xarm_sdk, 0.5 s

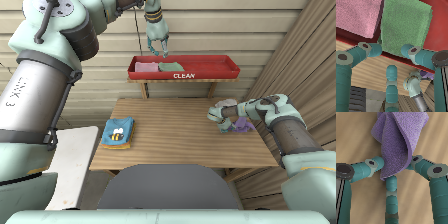R 548 -433 30, 8 -66 -74, -100 -3 -8, 27, tips 0 -21 147, 19 11 147, -18 11 147. L 697 28 481, 35 -13 -93, 78 -50 37, 32, tips 0 24 147, 21 -12 147, -21 -12 147. Base. Head 0 48. Camera 107 -2 700, 66 0 -75, 0 -100 0
right.set_servo_cartesian([548.3, -433.2, 29.7, -173.8, -41.7, -92.3])
right.set_gripper_position(160)
right.move_thumb(0.0, -21.2, 146.9)
right.move_index(18.7, 11.1, 147.4)
right.move_middle(-18.4, 10.6, 147.3)
left.set_servo_cartesian([697.4, 27.9, 481.4, 158.4, -4.6, 59.1])
left.set_gripper_position(193)
left.move_thumb(0.0, 23.8, 146.6)
left.move_index(21.2, -12.0, 146.6)
left.move_middle(-21.2, -11.9, 146.8)
base.move(0.0, 0.0, 0.0)
head.move(0.0, 48.0)

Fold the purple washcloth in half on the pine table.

right.set_servo_cartesian([551.8, -432.9, 27.9, -173.6, -41.7, -92.5])
right.set_gripper_position(154)
right.move_thumb(0.0, 12.8, 125.9)
right.move_index(-21.4, -12.1, 115.2)
right.move_middle(22.0, -12.4, 114.5)
left.set_servo_cartesian([697.4, 28.0, 481.3, 158.4, -4.6, 59.1])
left.set_gripper_position(196)
left.move_thumb(0.0, 24.4, 147.2)
left.move_index(21.4, -12.0, 146.5)
left.move_middle(-21.5, -12.5, 146.8)
base.move(0.0, 0.2, 0.0)
